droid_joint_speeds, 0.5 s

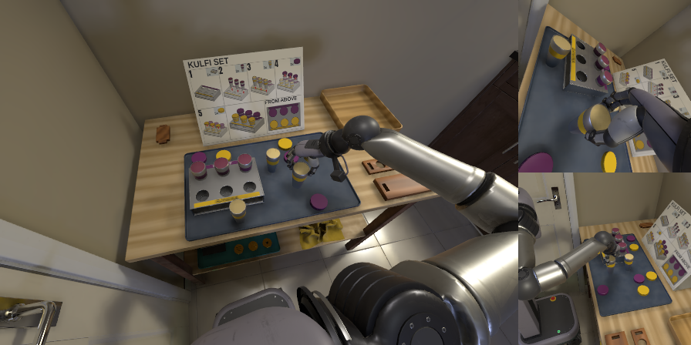R joints 118 96 61 125 -85 -54 -13, 406 -252 943, 0 0 -100, 77 64 0, 39, tips 13 11 105, 20 64 105, 5 62 105, -8 35 48. Torso joints 762. Base. Head -19 55. Camera 118 -27 1424, 54 -19 -82, -33 -94 0

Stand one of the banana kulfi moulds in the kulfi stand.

[-0.01, -0.83, -0.01, 0.07, -0.38, 0.23, 1.07, 0.69, 0.000, 0.000, 0.000, 0.000, 0.000, 0.000, 0.000, 0.000, 0.000, 0.000, 0.000, 0.000, 0.000, 0.000, 0.000, 0.000, 0.00, 0.00]
